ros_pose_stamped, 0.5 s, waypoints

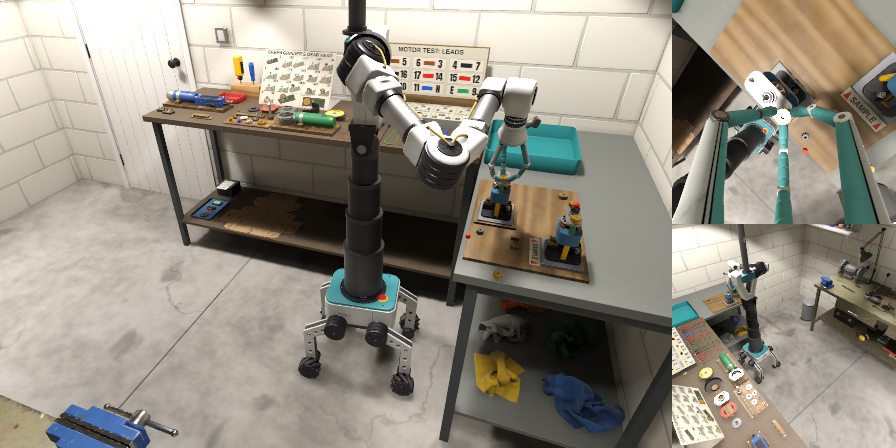R 459 -95 1015, 4 25 -97, 12 -96 -24, 20, tips 0 -18 199, 13 8 198, -14 7 198. Base. Camera 248 -1418 1658, -21 81 -54, 97 23 -2
pose: {position: {x: 0.4591, y: -0.0952, z: 1.0147}, orientation: {x: -0.990, y: -0.057, z: -0.028, w: 0.125}}
gripper: {position: 0.0201}
thumb: {thumb_x: 0.0000, thumb_y: -0.0180, thumb_z: 0.1990}
index: {index_x: 0.0129, index_y: 0.0085, index_z: 0.1982}
middle: {middle_x: -0.0142, middle_y: 0.0073, middle_z: 0.1978}
base: {forward: 0.0000, left: 0.0000, turn_left: 0.000}

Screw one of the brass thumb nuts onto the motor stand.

pose: {position: {x: 0.4589, y: -0.0929, z: 1.0167}, orientation: {x: -0.779, y: -0.613, z: -0.095, w: 0.092}}
gripper: {position: 0.0238}
thumb: {thumb_x: 0.0000, thumb_y: -0.0195, thumb_z: 0.1989}
index: {index_x: 0.0154, index_y: 0.0080, index_z: 0.1985}
middle: {middle_x: -0.0152, middle_y: 0.0092, middle_z: 0.1981}
base: {forward: 0.0001, left: 0.0001, turn_left: 0.000}
